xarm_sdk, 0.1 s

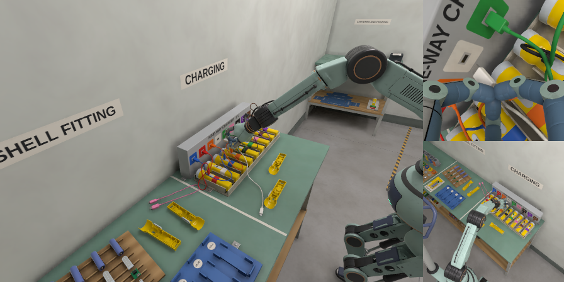R 738 74 104, 67 -13 -73, -73 3 -68, 0, tips 0 -7 131, 8 4 132, -7 4 133. Base. Camera 372 898 679, 42 -74 -53, -88 -47 -4
arm.set_servo_cartesian([738.0, 74.1, 104.2, -137.1, -4.5, -96.4])
arm.set_gripper_position(0)
arm.move_thumb(0.0, -6.5, 130.8)
arm.move_index(8.3, 3.8, 132.5)
arm.move_middle(-7.4, 3.7, 132.6)
base.move(0.0, 0.0, 0.0)

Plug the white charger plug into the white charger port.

arm.set_servo_cartesian([748.4, 75.0, 101.3, -136.3, -4.5, -96.0])
arm.move_thumb(0.0, 0.4, 125.9)
arm.move_index(-4.1, -2.4, 122.4)
arm.move_middle(6.0, -3.7, 121.7)
base.move(-0.1, 0.2, 0.0)
